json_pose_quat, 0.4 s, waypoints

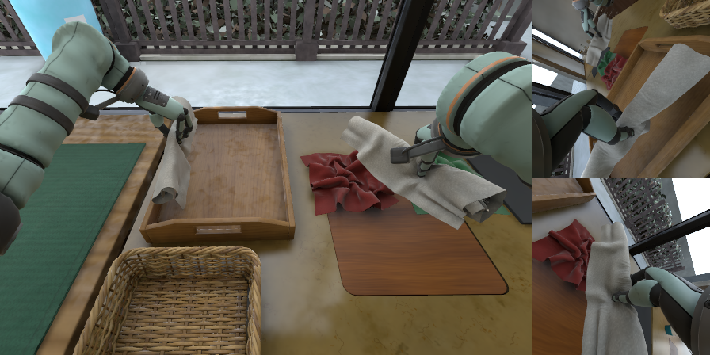R 578 -259 143, -4 -26 -97, 99 -17 0, 0, tips 18 45 103, 17 60 105, 4 41 107. L 722 184 110, 19 -1 -98, 3 100 0, 1, tips 12 -27 105, 19 -39 105, 4 -41 105. Base. Head 0 24. Camera 271 0 436, 71 0 -70, 0 -100 0
{"right": {"position": [0.578, -0.259, 0.143], "rotation": [0.085, 0.758, 0.639, -0.101], "gripper": 0.000, "thumb": [0.018, 0.045, 0.103], "index": [0.017, 0.060, 0.105], "middle": [0.004, 0.041, 0.107]}, "left": {"position": [0.722, 0.184, 0.110], "rotation": [0.094, 0.016, 0.995, -0.004], "gripper": 0.001, "thumb": [0.012, -0.027, 0.105], "index": [0.019, -0.039, 0.105], "middle": [0.004, -0.041, 0.105]}, "base": [0.000, 0.000, 0.000], "head": [0.000, 0.421]}

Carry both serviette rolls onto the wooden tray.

{"right": {"position": [0.577, -0.259, 0.144], "thumb": [0.014, 0.053, 0.100], "index": [0.017, 0.057, 0.104], "middle": [0.004, 0.033, 0.103]}, "left": {"position": [0.724, 0.188, 0.091], "rotation": [0.051, 0.012, 0.999, -0.001], "gripper": 0.000, "thumb": [0.014, -0.041, 0.100], "index": [0.017, -0.031, 0.100], "middle": [0.004, -0.036, 0.103]}}
